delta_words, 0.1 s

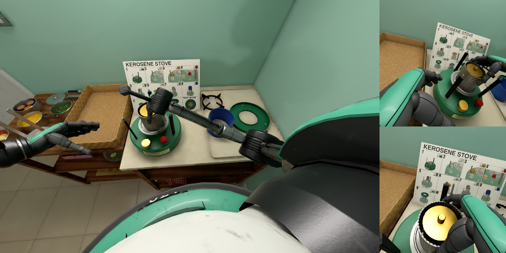R -174 424 372, -44 90 2, 5 0 100, 96, tips 6 -2 124, 29 111 121, 1 109 125, -13 118 114, -29 115 94. L -339 385 222, 80 59 13, 24 -10 -97, 96, tips 15 12 123, 21 -106 124, 4 -106 125, -13 -107 122, -28 -104 102. Base. Head -20 54. Camera 627, 1 82 57, 100 -1 0

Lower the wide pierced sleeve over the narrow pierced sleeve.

R up 2 tipaway 0t500498498i500503499m500503498r500504498l500502498 L right 0 B500500500
